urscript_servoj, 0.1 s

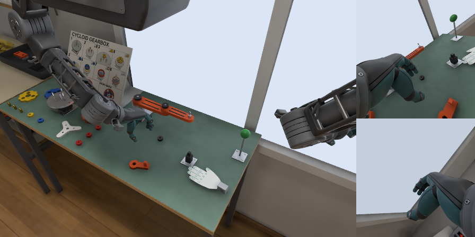R joints 21 89 -104 119 -48 -86 151, 253 -520 1102, 47 -32 -82, 68 -46 57, 55, tips 15 12 124, 24 82 125, 6 81 125, -10 41 66. L joints -3 35 -97 99 -57 -70 112, 97 63 919, 13 -9 -99, -98 13 -14, 57, tips 15 -11 124, 24 -83 126, 6 -83 125, -10 -41 66. Torso joints 684. Base. Camera -370 -406 1555, 63 41 -66, 55 -84 0
servoj([0.3639, 1.5489, -1.8173, 2.0803, -0.8322, -1.4948, 2.6401]) # right
rq_move(110) # right
set_thumb([0.015, 0.012, 0.124]) # right
set_index([0.024, 0.082, 0.125]) # right
set_middle([0.006, 0.081, 0.125]) # right
set_ring([-0.010, 0.041, 0.066]) # right
servoj([-0.0544, 0.6097, -1.6849, 1.7253, -0.9883, -1.2250, 1.9616]) # left
rq_move(104) # left
set_thumb([0.015, -0.011, 0.124]) # left
set_index([0.024, -0.083, 0.126]) # left
set_middle([0.006, -0.083, 0.125]) # left
set_ring([-0.010, -0.041, 0.066]) # left
set_torso([0.684])
set_base([0.000, 0.000, 0.0000])

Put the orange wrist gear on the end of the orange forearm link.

servoj([0.3642, 1.5506, -1.8170, 2.0814, -0.8329, -1.4937, 2.6400]) # right
rq_move(111) # right
set_index([0.024, 0.081, 0.125]) # right
servoj([-0.1862, 0.4541, -1.6149, 1.5660, -0.9750, -1.4075, 2.1158]) # left
set_index([0.024, -0.083, 0.125]) # left
set_ring([-0.010, -0.040, 0.065]) # left
